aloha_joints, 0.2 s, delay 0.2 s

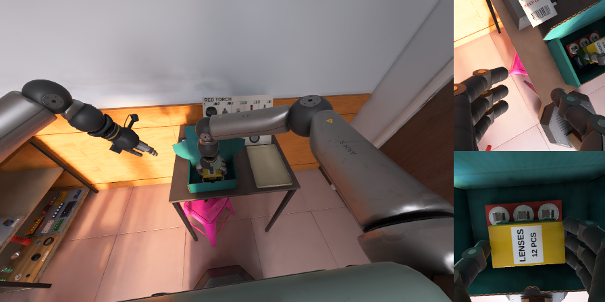R joints 92 6 -109 84 -68 -11 -103, 578 12 885, 25 0 -97, 2 -100 1, 87, tips 0 -55 145, 23 46 147, 0 49 147, -23 49 146. L joints 80 58 -67 102 -81 -2 -168, 595 265 1036, 29 -29 -91, -51 -85 10, 50, tips 0 35 145, 23 -33 147, 0 -33 147, -23 -33 147. Torso joints 761. Base. Camera 136 -7 1488, 68 -8 -73, -12 -99 0
[1.392, 1.008, -1.171, 1.772, -1.409, -0.034, -2.926, 0.40, 0.000, 0.035, 0.145, 0.023, -0.033, 0.147, 0.000, -0.033, 0.147, -0.023, -0.033, 0.147, 1.604, 0.112, -1.903, 1.471, -1.194, -0.185, -1.800, 0.69, 0.000, -0.055, 0.145, 0.023, 0.046, 0.147, 0.000, 0.049, 0.147, -0.023, 0.049, 0.146, 0.761, 0.000, 0.000, 0.000]

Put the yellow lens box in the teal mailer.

[1.392, 1.008, -1.171, 1.772, -1.409, -0.034, -2.926, 0.40, 0.000, 0.035, 0.145, 0.023, -0.033, 0.147, 0.000, -0.033, 0.147, -0.023, -0.033, 0.147, 1.572, 0.103, -1.923, 1.446, -1.163, -0.206, -1.815, 0.66, 0.000, -0.053, 0.145, 0.023, 0.047, 0.147, 0.000, 0.047, 0.147, -0.023, 0.048, 0.146, 0.761, 0.000, 0.000, 0.000]
